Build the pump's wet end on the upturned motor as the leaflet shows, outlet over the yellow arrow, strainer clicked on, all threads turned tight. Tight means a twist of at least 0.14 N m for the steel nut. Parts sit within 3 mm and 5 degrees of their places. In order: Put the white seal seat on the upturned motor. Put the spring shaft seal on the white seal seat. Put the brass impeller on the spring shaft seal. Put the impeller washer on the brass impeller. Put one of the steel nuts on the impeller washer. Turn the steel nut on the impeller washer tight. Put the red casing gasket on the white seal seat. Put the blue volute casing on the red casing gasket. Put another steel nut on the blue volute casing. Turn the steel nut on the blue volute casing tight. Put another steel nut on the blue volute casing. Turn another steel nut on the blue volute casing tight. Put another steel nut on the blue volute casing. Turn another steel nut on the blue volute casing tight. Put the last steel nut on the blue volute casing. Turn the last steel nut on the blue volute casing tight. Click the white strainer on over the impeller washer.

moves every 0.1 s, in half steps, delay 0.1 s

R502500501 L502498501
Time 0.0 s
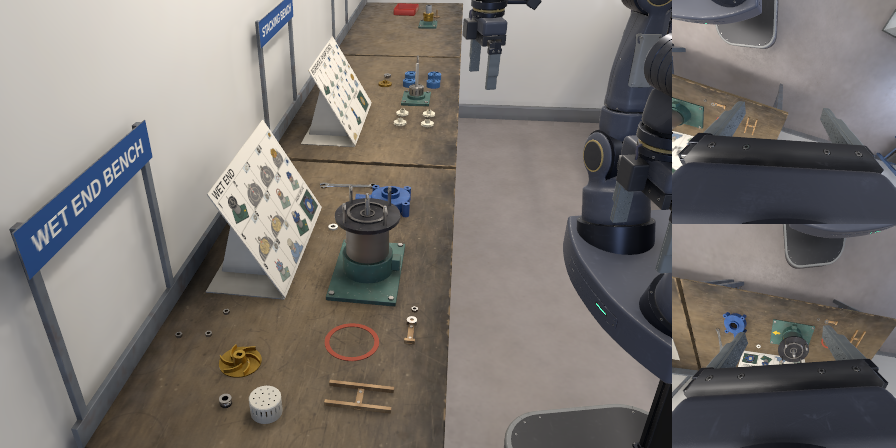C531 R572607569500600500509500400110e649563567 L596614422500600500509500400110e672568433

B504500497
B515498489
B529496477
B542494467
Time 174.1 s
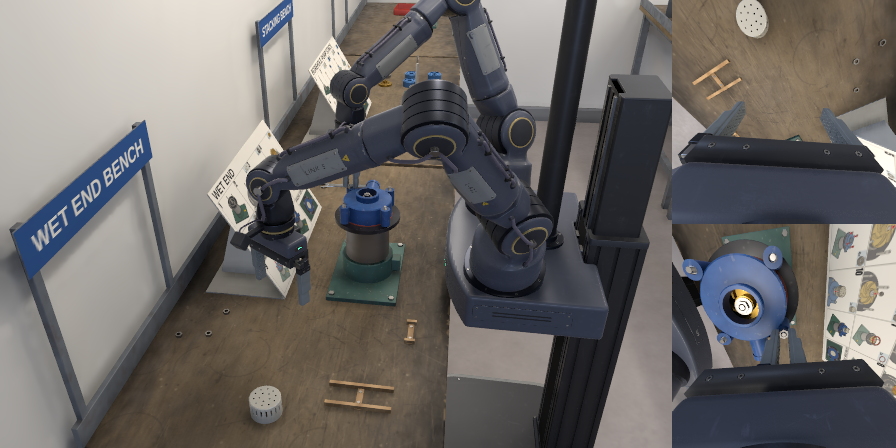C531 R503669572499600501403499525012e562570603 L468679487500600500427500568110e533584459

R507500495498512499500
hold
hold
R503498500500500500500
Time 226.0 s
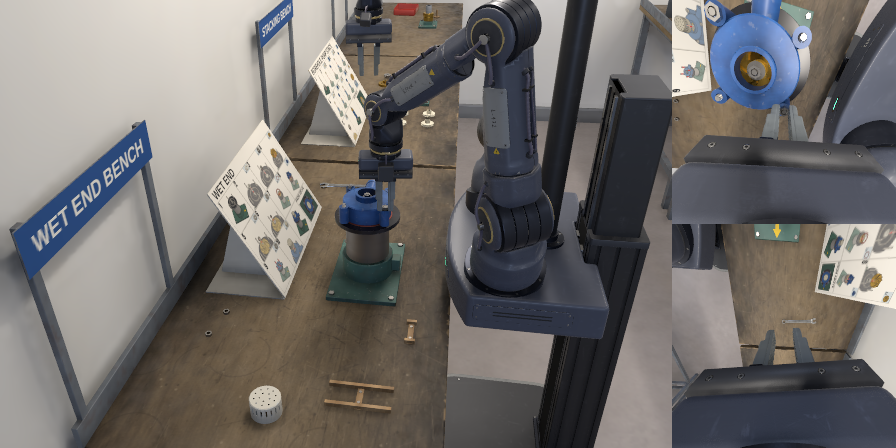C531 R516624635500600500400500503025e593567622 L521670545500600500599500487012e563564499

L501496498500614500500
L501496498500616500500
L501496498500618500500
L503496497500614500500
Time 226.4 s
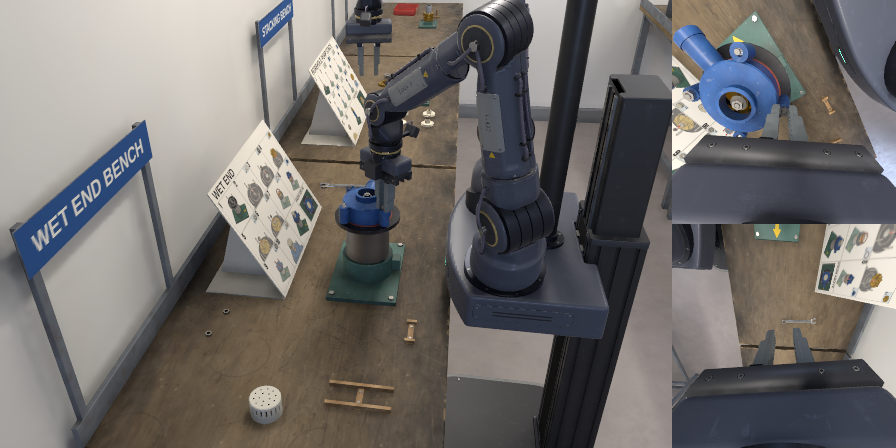C531 R516624635500600499400500503025e593567622 L521670545500600500556500417012e559564495

L503496497500612500500
L503496497500586500500
L503496497500558500500
L503496497500542500500
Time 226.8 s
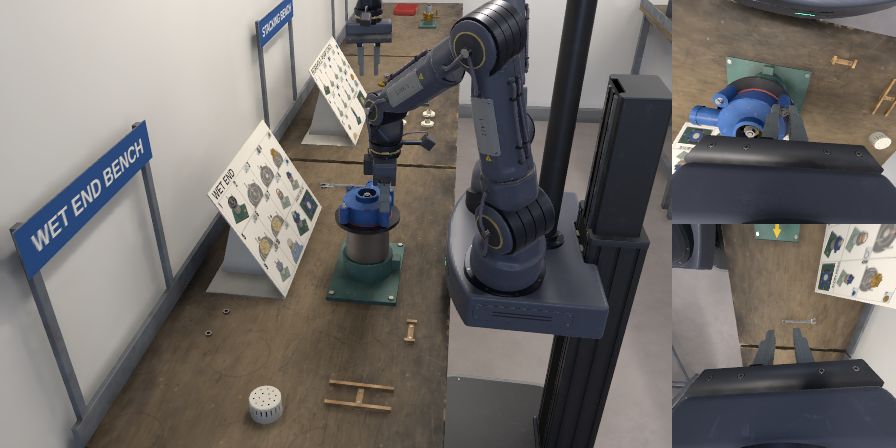C531 R516624635500600499400500503025e593567622 L520670545500600500485500401012e556565492

L503496497500540500500
L503496497498538499500
L503496497498544499500
L503496497500570500500
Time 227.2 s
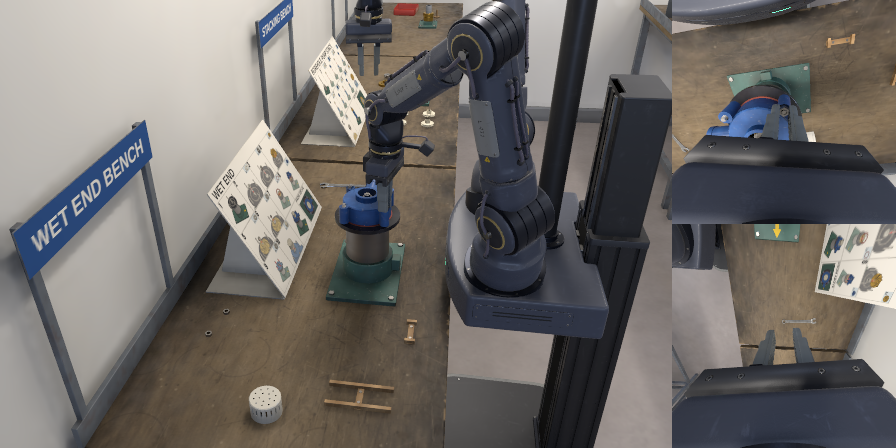C531 R516624635500600499400500503025e593567622 L521670545500600500457500410012e555565491

L504496495500598500500
L502496494500614500500
L502496494500614500500
L502496494499586502500
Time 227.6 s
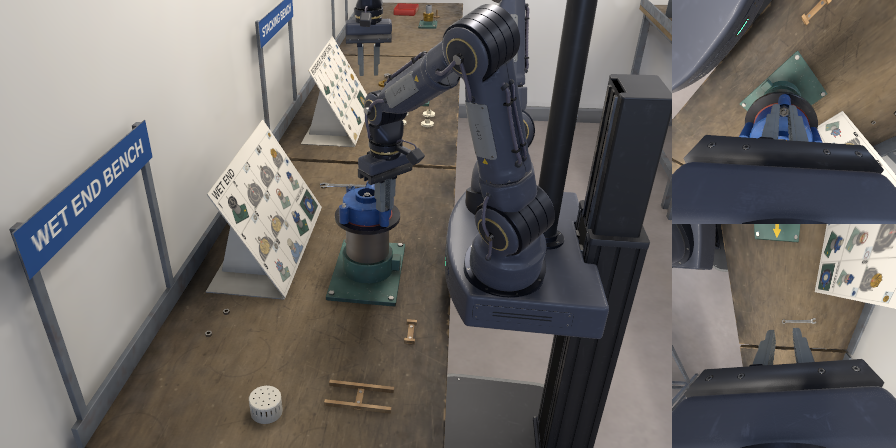C531 R516624635500600499400500503025e593567622 L521670545500600501412500452012e553566489

L501496496497558500500
L501496496497542500500
L501496496500540500500
L501496496500540500500
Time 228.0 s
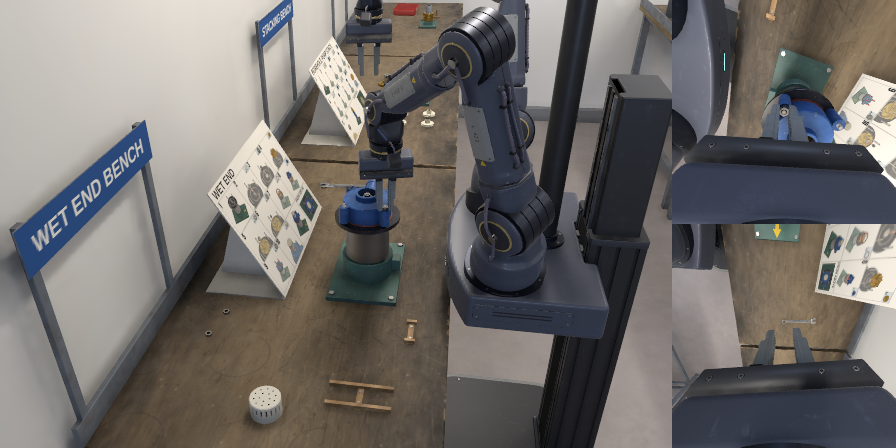C531 R516624635500600499400500503025e593567622 L521670545500600500400500499012e551567488

L499496494499540502500
L499496494499538502500
L499496494499538502500
L499496494499540502500
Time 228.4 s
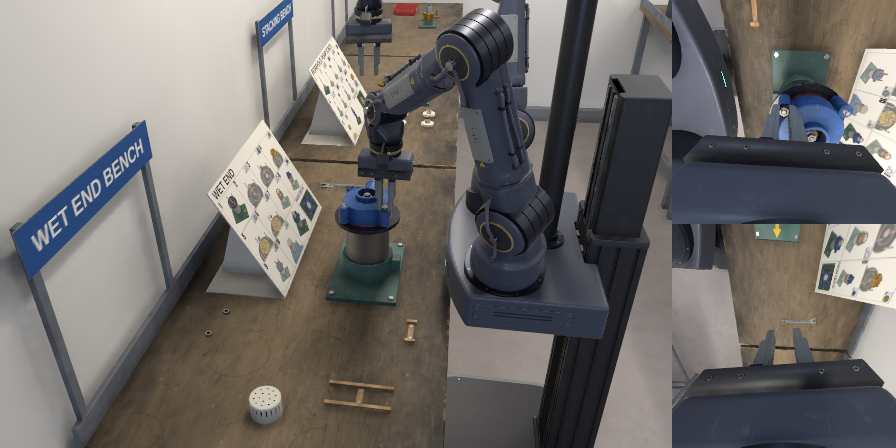C531 R516624635500600499400500503025e593567622 L521670545500600500404500527012e550567487

L499496494500540500500e503500500
L499496494500540500500
L499498494499540502500
L499498494499540502500
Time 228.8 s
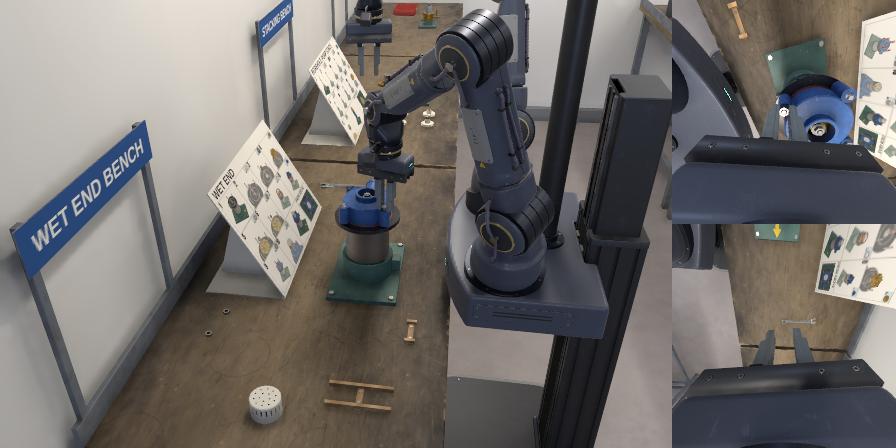C531 R516624635500600499400500503025e593567622 L521670545500600501414500552012e550567487

L501500498500500500500
hold
hold
hold
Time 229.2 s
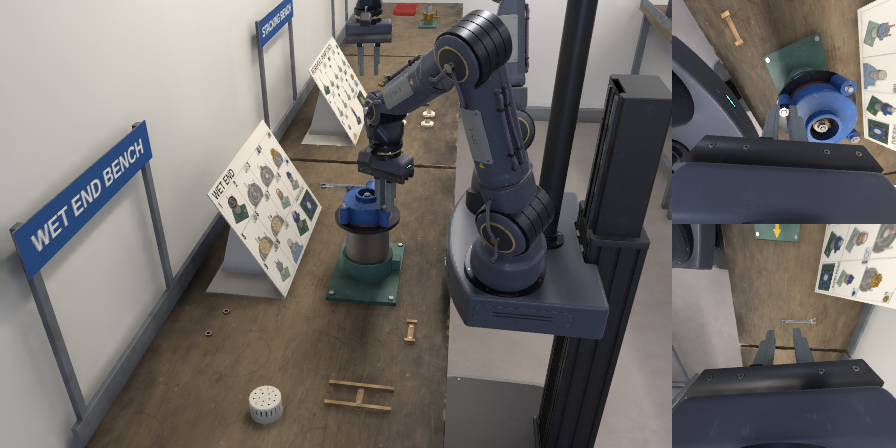C531 R516624635500600500400500503025e593567622 L521670545500600501419500559012e550567486

hold
L501500498500498500513
hold
hold
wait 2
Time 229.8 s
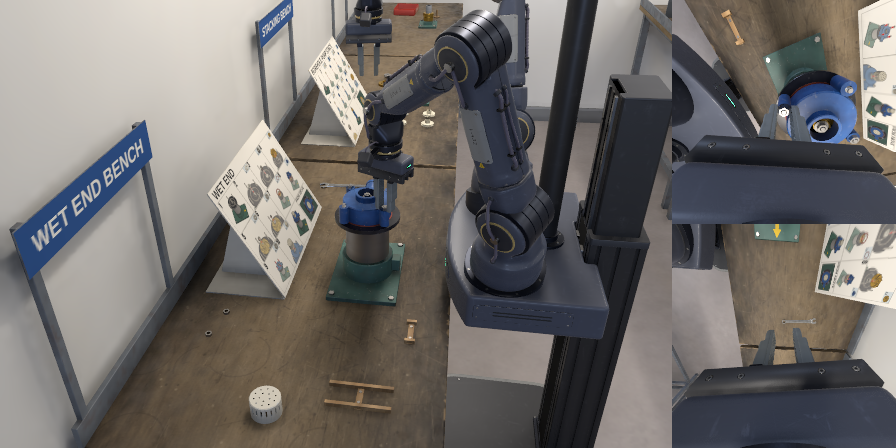C531 R516624635500600500400500503025e593567622 L521670545501600500419500558024e549567487

hold
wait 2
L503474497
L499454494500500500517
L486458483502498501500
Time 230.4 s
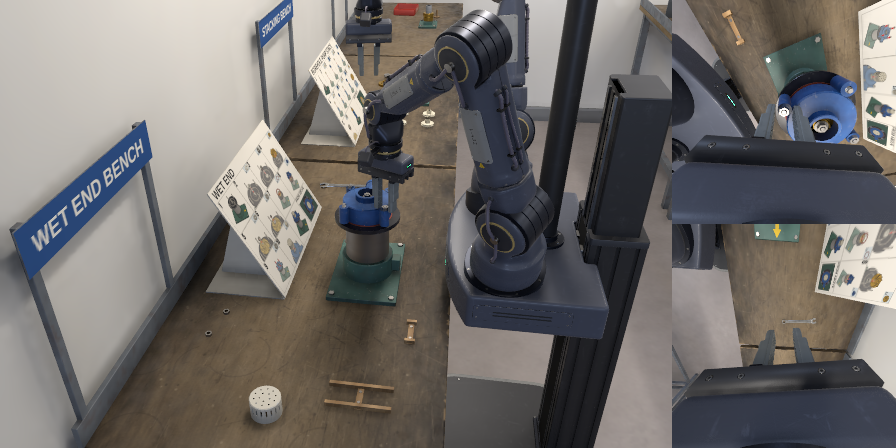C531 R516624635500600500400500503025e593567622 L521668545501600500419500558025e550567486

L469478469500496500500
L446504453500492500500
L429528442500488500500
L415548433500486500500
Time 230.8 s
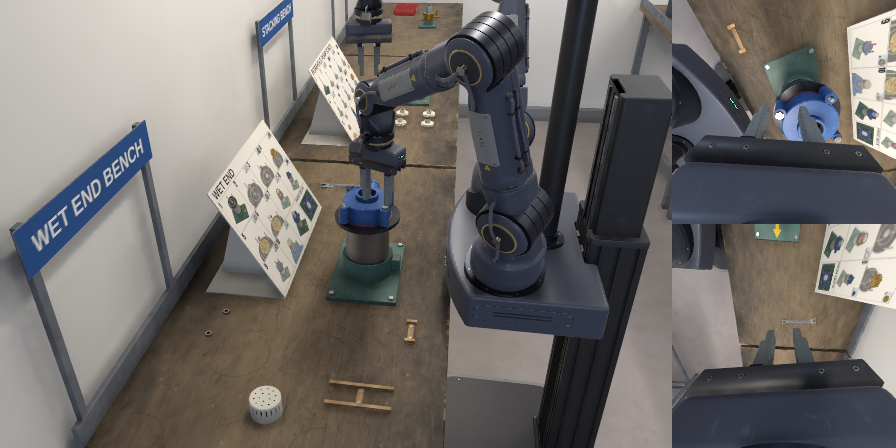C531 R516624635500600500400500503025e593567622 L514663539500600501417500556042e552567482

L410558433500486500500
L407566439499486502500
L405568445500486503500
L403570451500486503500
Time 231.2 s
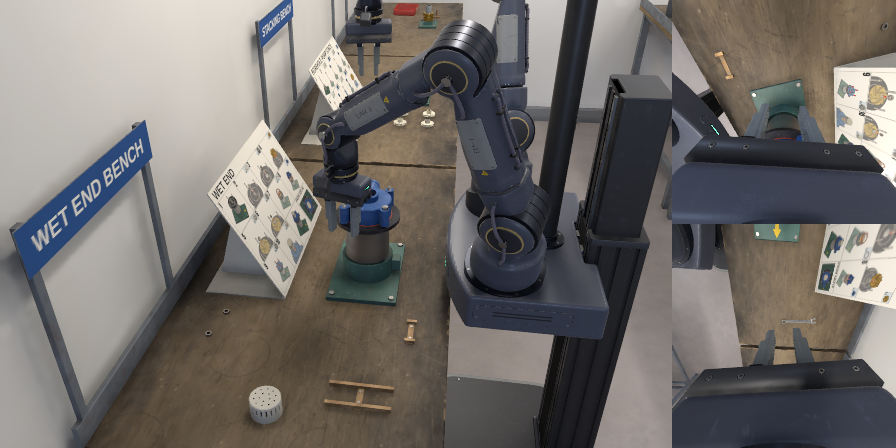C531 R516624635500600500400500503025e593567622 L496675526501600501412501547042e542571483

L403572457499484502500
L400574464499484502500
L399572474500486503500
L397570483500486503500
